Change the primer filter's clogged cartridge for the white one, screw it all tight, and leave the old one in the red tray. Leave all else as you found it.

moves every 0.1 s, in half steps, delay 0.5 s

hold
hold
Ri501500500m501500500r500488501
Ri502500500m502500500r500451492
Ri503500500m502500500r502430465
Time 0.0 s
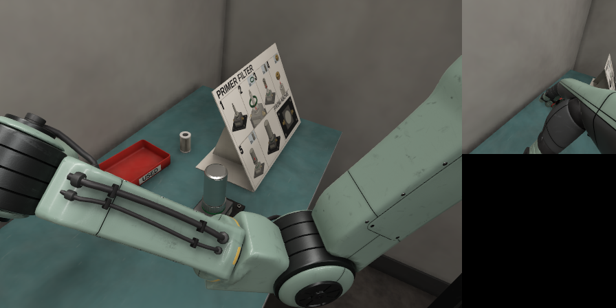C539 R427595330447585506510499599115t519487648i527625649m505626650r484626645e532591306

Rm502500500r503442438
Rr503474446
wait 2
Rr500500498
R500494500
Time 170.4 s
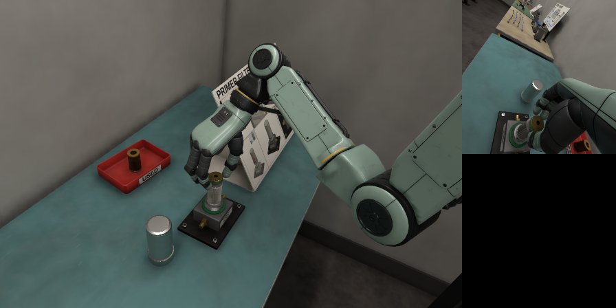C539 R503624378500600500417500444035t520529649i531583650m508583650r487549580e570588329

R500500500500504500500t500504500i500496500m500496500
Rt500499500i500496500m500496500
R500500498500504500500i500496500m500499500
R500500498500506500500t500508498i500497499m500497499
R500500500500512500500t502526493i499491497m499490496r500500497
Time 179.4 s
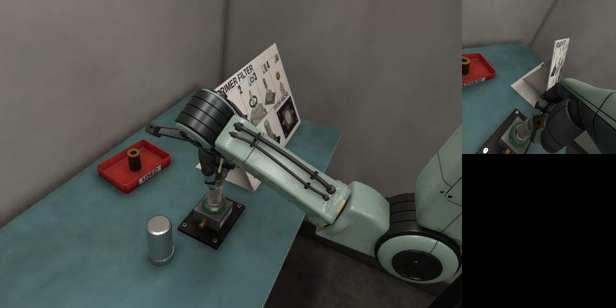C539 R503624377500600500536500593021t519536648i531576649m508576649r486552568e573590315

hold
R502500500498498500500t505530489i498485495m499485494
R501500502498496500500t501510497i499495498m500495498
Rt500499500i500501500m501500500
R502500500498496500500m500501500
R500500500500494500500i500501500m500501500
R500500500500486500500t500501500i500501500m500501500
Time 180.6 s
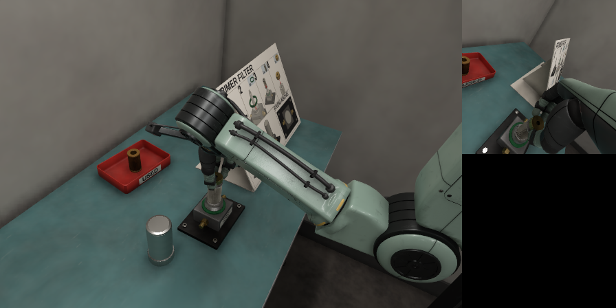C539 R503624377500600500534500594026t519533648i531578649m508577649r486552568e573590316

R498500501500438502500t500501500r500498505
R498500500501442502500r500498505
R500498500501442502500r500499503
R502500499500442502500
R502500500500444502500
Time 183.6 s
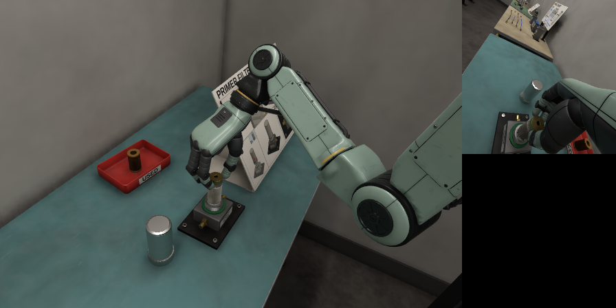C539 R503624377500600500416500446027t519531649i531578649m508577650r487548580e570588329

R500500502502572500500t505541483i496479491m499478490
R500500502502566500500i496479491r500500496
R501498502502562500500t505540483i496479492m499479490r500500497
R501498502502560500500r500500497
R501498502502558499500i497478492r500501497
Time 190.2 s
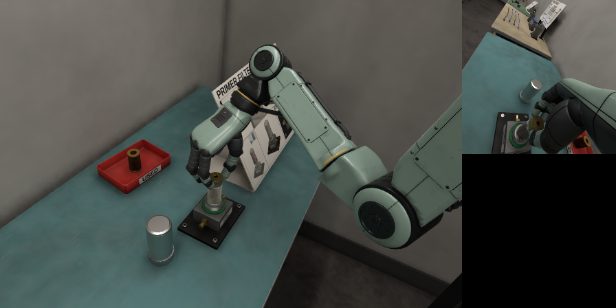C539 R503624377500600500414500450023t519534648i531576650m508576650r487548579e571589327

R500500500502560500500r500501497
R500500498502558500500r500501497
R500500500502558500500
R500500500500556500500i496480492r500501498
R500500500500556498500t506537485i496482493m501481491r500501498
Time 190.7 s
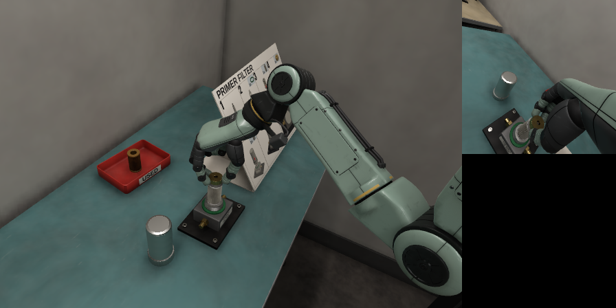C539 R503624377501600499402501521021t519535648i532575649m508576649r487548573e582590310

R500500500500558498500t506530489i496486495m501484493r500501498
R500500500500556500500t508532488i496485494m501482492r500502499
R502500500500554500500t510536486i496483494m499479491
R502500500500554500500t511540483i496481492m499477489
R502500500500554498500
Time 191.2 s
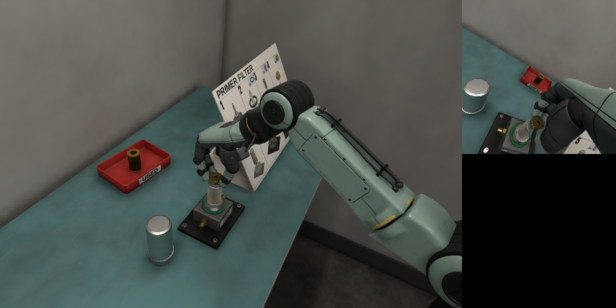C539 R503624377500600499429500570020t517536648i532574649m506576650r487550569e590590304

R504500501499554498500t515539483
R500500500498552500500t516539483i496480492m497479490
R498500500498552500500
R500500498499554498500t519540483
R498498500500554498500t520539483i496478492m500483492
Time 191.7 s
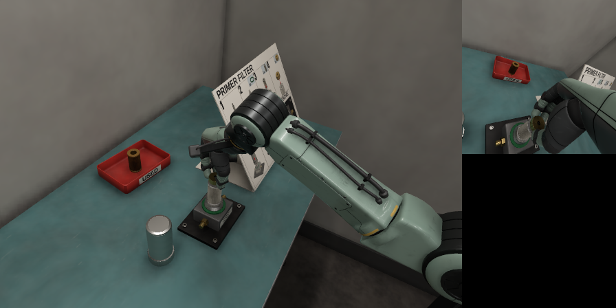C539 R502624377500600500473500596020t512536647i532574649m508577650r487552567e588590308

R494498501500550500500
R491498502498532500500i495475490m501491496
R487498503498512500500
R486496507t511534485i496478492m500493496
hold
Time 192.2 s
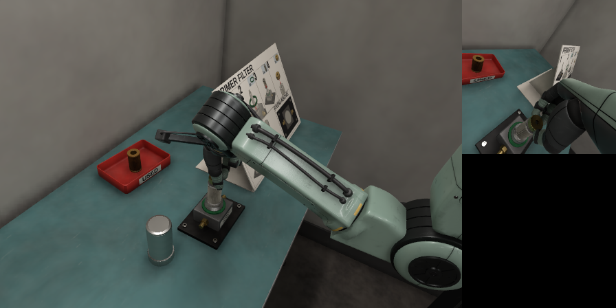C539 R504624377500600500523500597016t511538647i531576649m506571648r487552567e577590314

R498502501500500500500
hold
Rt512536484i494473491m499492498
Rt514529487i494474491m499493498
R491500502
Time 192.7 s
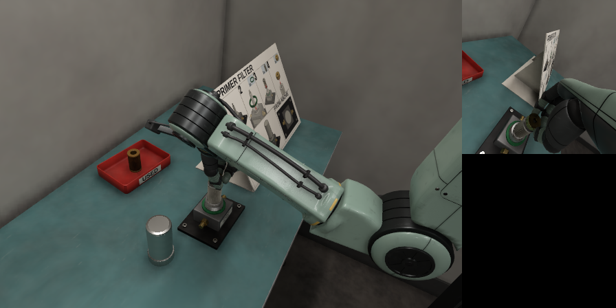C539 R505624376501600500547499588010t512541646i532577650m508564645r487552567e570590317

Rt514530486i495474490m500489495
Rm500489495
R498502500500500500500
Rt515530485i495474490
Rm501490495
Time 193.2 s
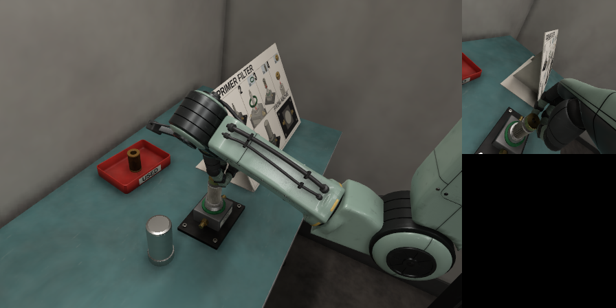C539 R506624377501600501548499588000t509549643i532575650m507561645r487552567e571590316

hold
R490500500t514528485i497476491m501491495r500499500
R479498503497494503500t511514493i499487495m501498499r500498503
R470496503497490503500t510491501i501502499m501513503r500496508
R470496503497490503500t508476504i501511500m501523505r500500509
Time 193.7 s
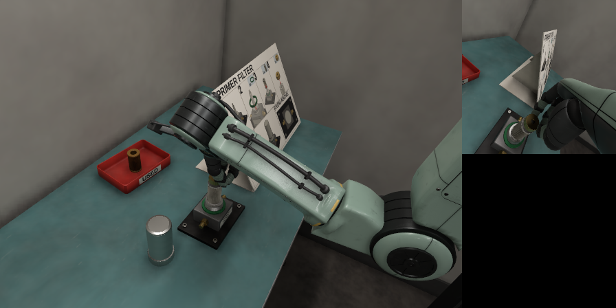C539 R506624377501600502549498587000t509549644i531574650m505562646r487552567e571590316

Rt509474505i501511500m502522505r500499507
R483500504500492502500t512481504i500508500m502512502r500499505
R496502501498482500500t504494501i500503500m501503500
R504498501498458500500t500502500
R504496499500436502500t498505500i500499500m500499499
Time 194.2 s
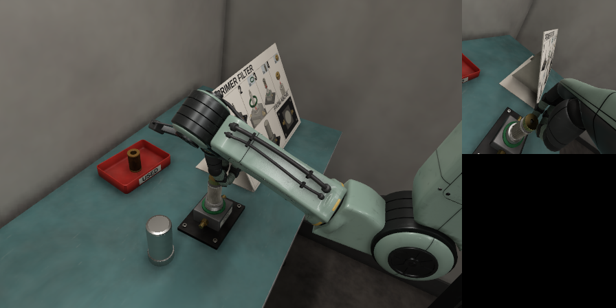C539 R506625377502600500548499588001t511549643i530573650m506565647r487550571e571590316

R504498499500428502500i500499500
R500500500501428502500t499503500
R498500500501430502500m500499500
R500500500501436502500
R502498500501458502500
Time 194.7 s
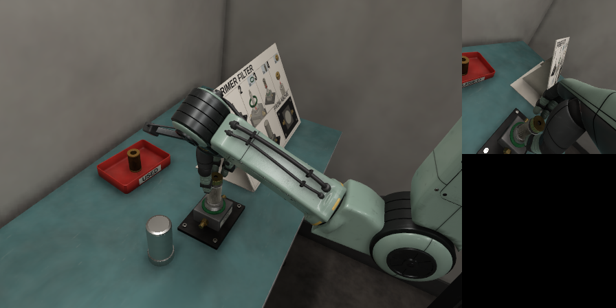C539 R502624377501600499530500595043t521523648i531585650m507586651r487548579e573590315

Rt500501501m501499500
hold
R498502500
hold
hold
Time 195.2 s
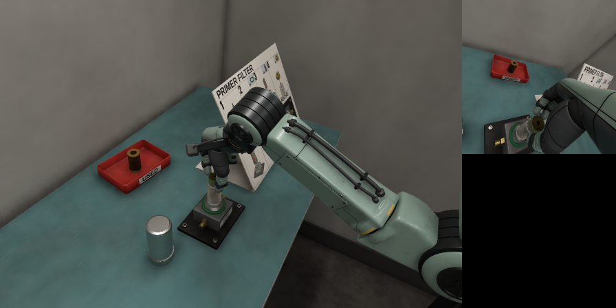C539 R503624377501600500465501594037t520528648i531584650m508585650r487548579e588590308

Rt500504500i500497500m500497500
Rt500506500i500495500m500494500
R500500500498502500500t500506500i500495500
Rt500502500i500495500m500494500
R500500500500502500500t500500499i500498500m500499500
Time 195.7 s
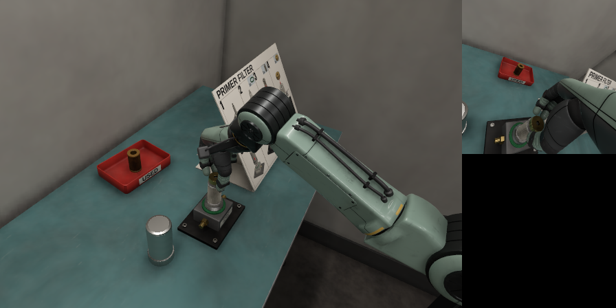C539 R503624377500600500459500591036t520529649i531584650m509584650r487548579e589590307

R500500500500504500500t501517495i499493498m499492497r500500499
R500500498500506500500t503533488i498486495m499485493r500500497
R500500500500508500500t505544481i497480492m499479490r500500496
R500498500500520500500t505542482r500500496
R500498500500530500500i497480493r500500497
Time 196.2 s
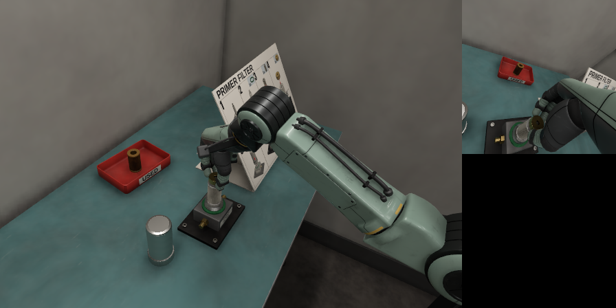C539 R503624377500600499460501592026t520533649i531579650m509579651r487548579e589590307

R500498502500534500500r500500497
R500498502500536498500r500501497
R502498500500536498500
R502498500500532500500t511541482r500501497
R504498501500530500500
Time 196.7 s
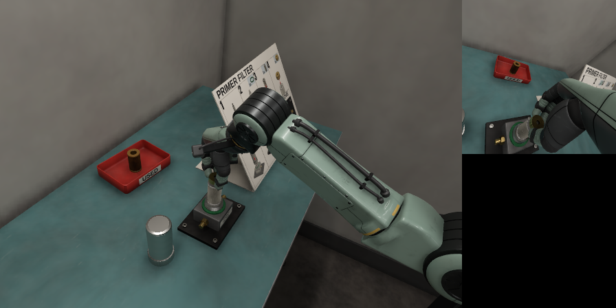C539 R503624377500600499469501595021t519536648i531577649m509577650r487548575e588590308

R504498501500526500500t515541482i497483494m497478490r500501497
R504498501499516498500t517541482
hold
R504498501t519541482r500502499
Ri495482493m501481491
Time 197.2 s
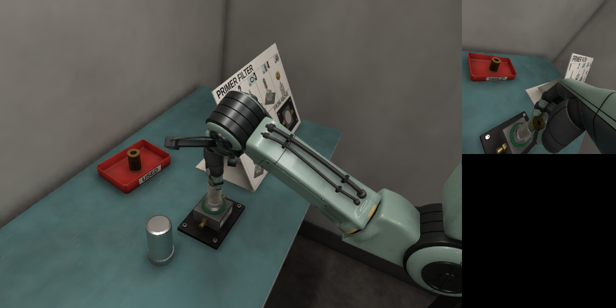C539 R502624377500600500501500600020t512537648i531574649m510578650r487549571e582590312

Rt514532488i496486495m501486494r500501500
Rt505511497i498495498m500495498r500499500
R500498500500502500500t499500500i500499500m499500500r500498501
Rt499500500i500501500m499501500
Rt500500499
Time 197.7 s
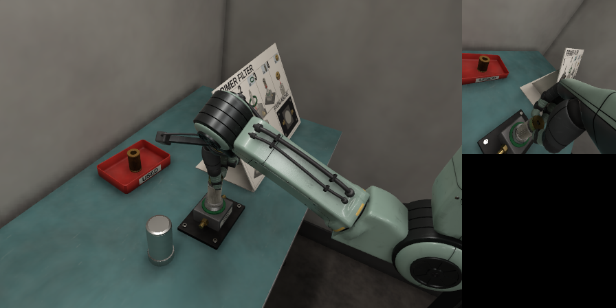C539 R503624377500600500513500599018t512537647i533575649m506575649r487551568e579590313

Rt501500500m500501500
Rt501498500i500502500m500503500
Rt503493500i499507500m500508500r500499503
Rt506490501i499511500m501510500r500499507
Rt506490501i498512500m501511500
Rt504490501i499511500m502511500r500499507
Rt502490500i499510500m501511500
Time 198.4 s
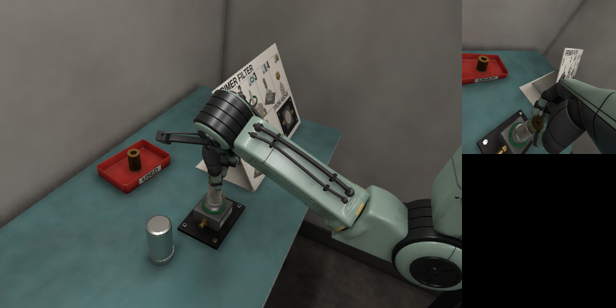C539 R503624377500600500513500599024t511534648i533577650m506577650r487550568e579590313

Rt501491500i500507500m501508500r500500503
Rt501495500m500504500
Ri500501500m500501500r500500501
hold
hold
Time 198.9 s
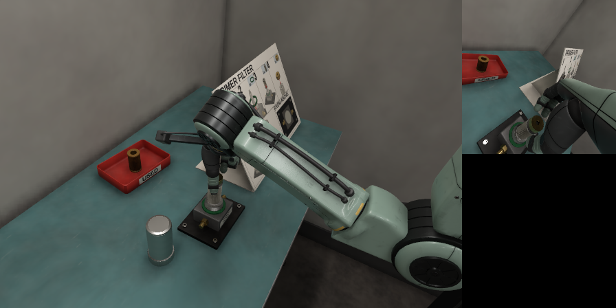C539 R503624377500600500513500599053t518520649i531593650m508593650r487548577e579590313

R500498500
R500492500
R500478500500498500500
R500466500500494500500
R498456500500484500500
R495450495500472500500
R482460481500466500500
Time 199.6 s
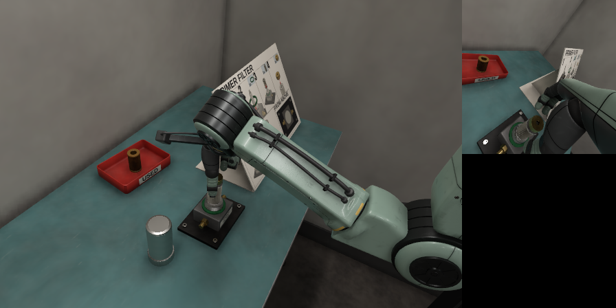C539 R503624377500600500513500599065t519514649i531598650m508599650r487548579e579590313

R468476470500466500500
R462490462500466500500
R458500461498466500500
R458506461498466501500
R460508461500466502500
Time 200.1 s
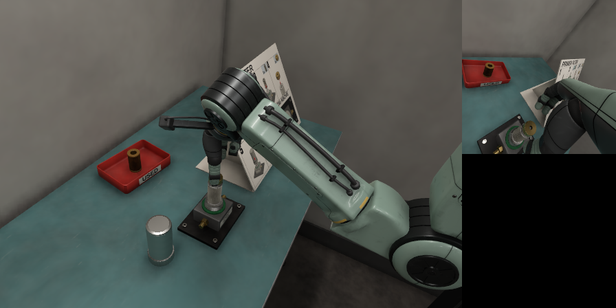C539 R502614377500600500501500600065t519514649i531598650m508599650r487548579e578590313

R462512462500466502500
R462514462500466502500
R460516461500466502500
R460518463498466501500
R463522464498468501500
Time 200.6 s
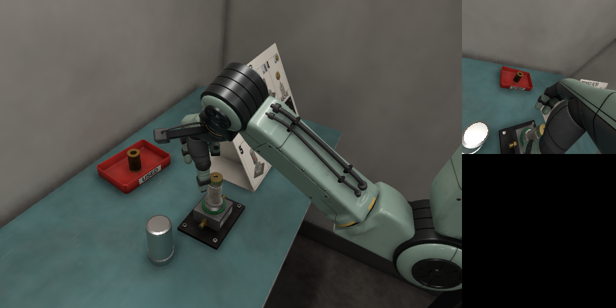C539 R492611366501600500468501595065t519514649i531598650m508599650r487548579e579590313

R467526467500468502500
R475530475500470502500
R483532484500476502500
R492520492500486502500
R498508500
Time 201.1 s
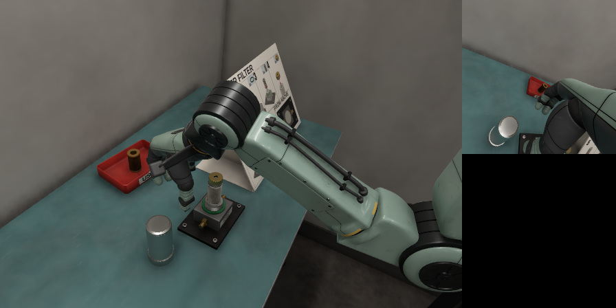C539 R481615356501600500439501579065t519514649i531598650m508599650r487548579e579590313

hold
hold
R500516500
R500532500
R500542500
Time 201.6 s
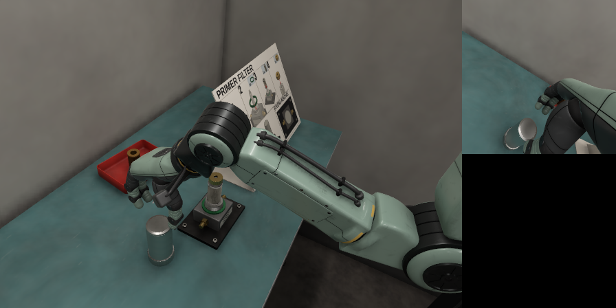C539 R475622349501600500422500562065t519514649i531598650m508599650r487548579e581590312

R500546500
R500544500
R500538500
R500530500
R502522499
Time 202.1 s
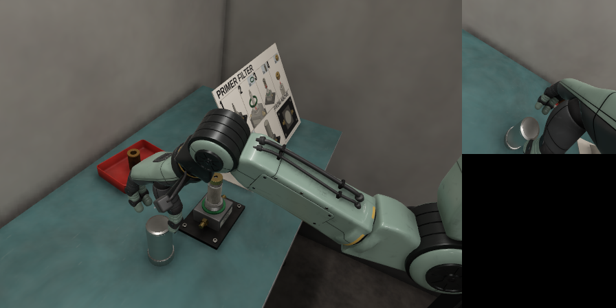C539 R475626350500600500422500562065t519514649i531598650m508599650r487548579e582590312

R502512499
hold
hold
Rt500502500i500498500m500499500
Rt500506500i500495500m500495500
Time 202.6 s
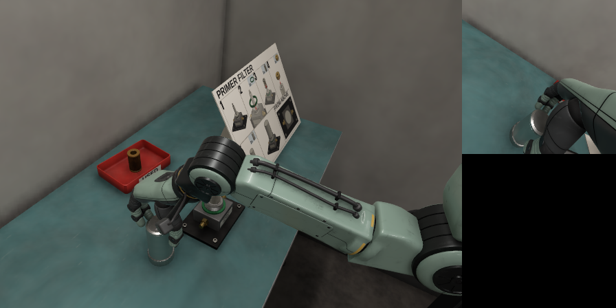C539 R475637350500600500422500562065t519514649i531598650m508599650r487548579e584590311

Ri500495500
Ri500495500m500495500
Rt500504500i500495500m500495500
Ri500495500m500495500
Rt500504500i500495500m500495500
Rt500504500i500501500m500501500
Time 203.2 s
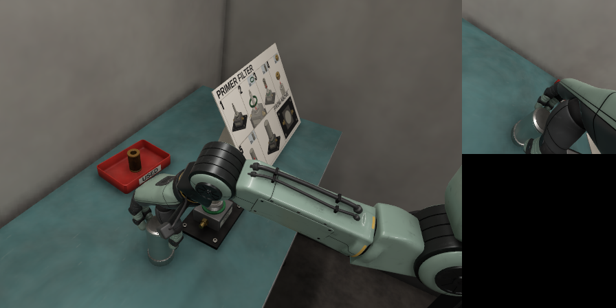C539 R475639350500600500422500562059t520517649i531595650m508596650r487548579e584590311

R500500500t500500499i499500500m501500500
Rt501515497i499492499m500492498r500500498
Rt502531492i498482496m499483495r500500496
Rt504542486i498477494m499479492
Rm499480493r500500496
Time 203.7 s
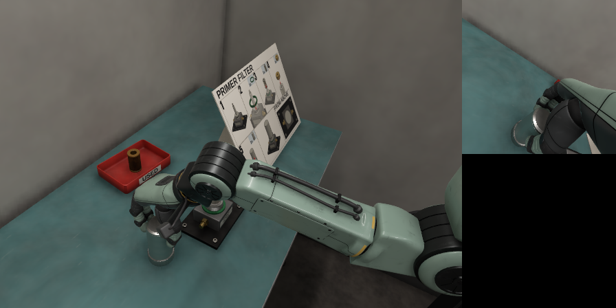C539 R475639350500600500422500562048t520522649i531589650m508589650r487548579e584590311

Rt504542486i498478494m499479493r500500497
Rr500500497
Rm500479493r500501497
hold
R500496500r500501497
R500480500500498500500
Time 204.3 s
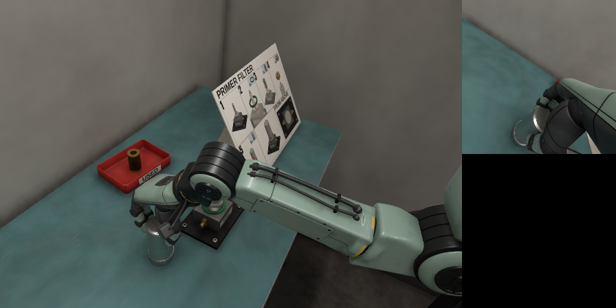C539 R475639350500600500422500562043t520525648i531587650m508588649r487548575e584590311

R500460500500494500500r500501498
R501438502500482500500
R506424508500472500500r500502499
R517420516500466500500
R526420527500462500500
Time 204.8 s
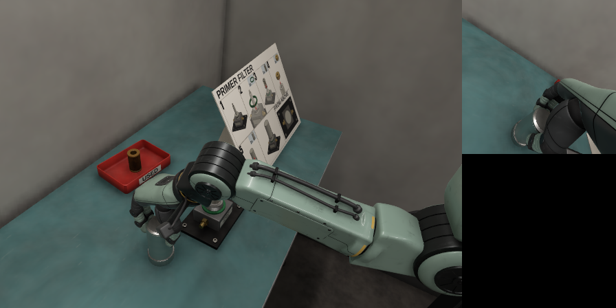C539 R475638350500600500422500562043t520525648i531587650m508588649r487549570e584590311

R536426538498462500500
R544436546498462500500
R550444549500462500500
R553450552500464500500
R555456555500464498500
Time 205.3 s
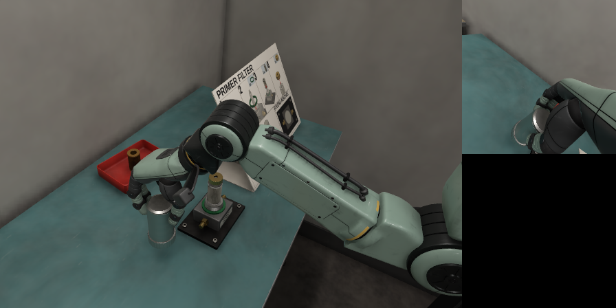C539 R477622351500600500411500546043t520525648i531587650m508588649r487551568e583590312

R553460554500464498500
R549470551499468498500
R544482546499472498500
R533498533500478498500
R520510519500484498500
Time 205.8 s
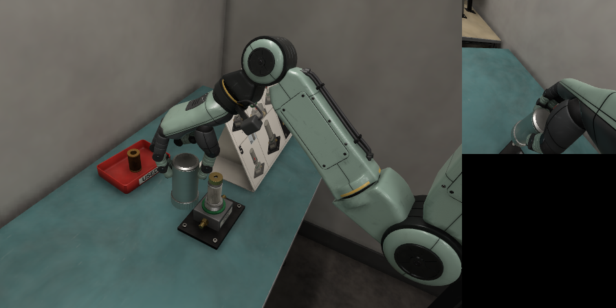C539 R489605364499600500401499511043t520525648i531587649m508588649r487552568e577590316

R510510509
hold
hold
hold
R500508500500494500500
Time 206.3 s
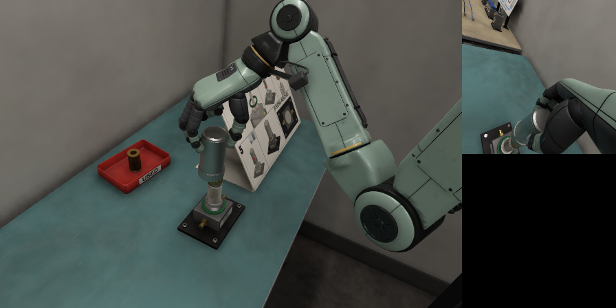C539 R501599376499600500402499483043t520525648i531587649m508588649r487552568e571589327

R500518498500488500500
R500526498500484500500
R500532500500478500500
R500540500500474500500
R502548500500470500500
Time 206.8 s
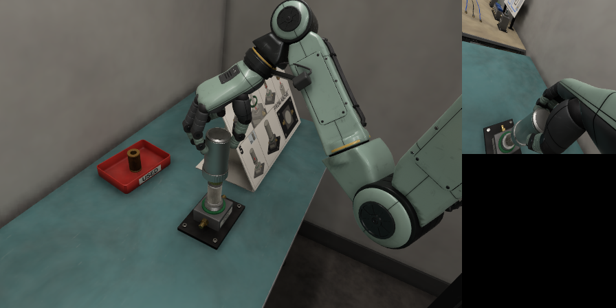C539 R503601378500600500402500479043t520525648i531587649m508588649r487552568e571589328

R502548500500470500500
R500544500500472500500
R499534498500482500500
R500524498500492500500
R500516500
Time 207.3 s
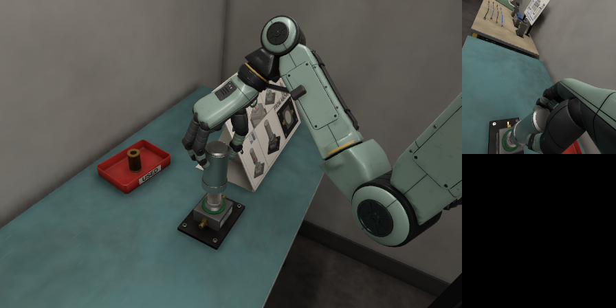C539 R503610377500600500409500459043t520525648i531587649m508588649r487552568e571588328

R500514500
R500512500
R500510500
R500506500
hold
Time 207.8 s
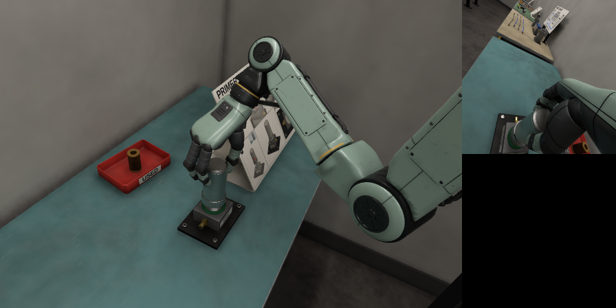C539 R503621377500600499418500443043t520525648i531587649m508588649r487552568e570588330

hold
R498502500500516500500
R498502500500534500500
R498502500500560502500
R498502500500580502500
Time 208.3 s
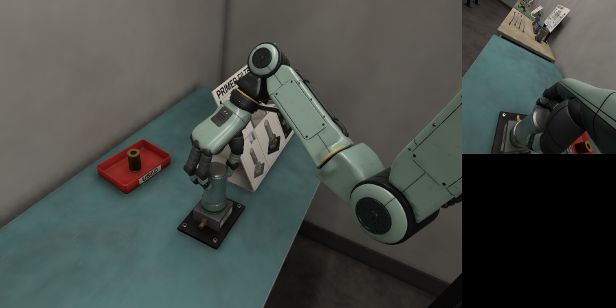C539 R503623377500600500418500443043t520525648i531587649m508588649r487552568e570588329

R498502500500582500500
R498502500502576500500
R500502502502572500500
R500502502501566502500
R500502500501562502500
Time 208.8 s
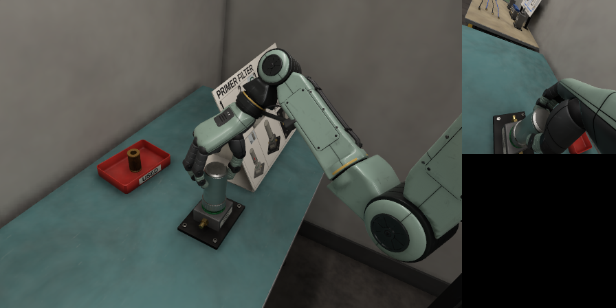C539 R503623377501600499403500474043t520525648i531587649m508588649r487552568e574589323

R500502500502558500500
R500502502500558500500
R500502502500558500500t506543485r500500499
R500502500502556500500
R500502500502554500500
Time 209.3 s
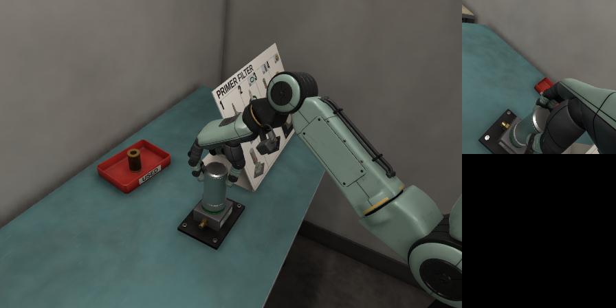C539 R503623377500600499409501542043t519525648i531587649m508588649r487552568e585590308

R500502500500556500500
R500502500500560500500
R500502500500564498500
R500502500500568498500
R502502500500574498500
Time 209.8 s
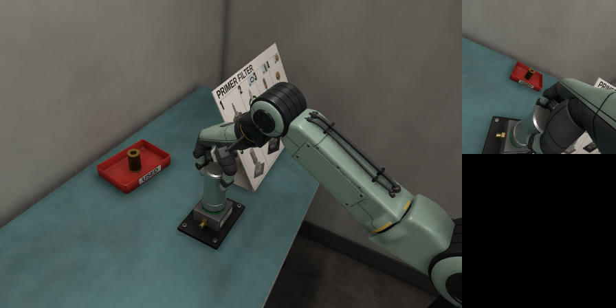C539 R503624377500600500445500584043t520525648i532587649m508588649r487552567e590590305

R502502500500578500500
R500502500500556500500
R500500500499524498500
hold
hold
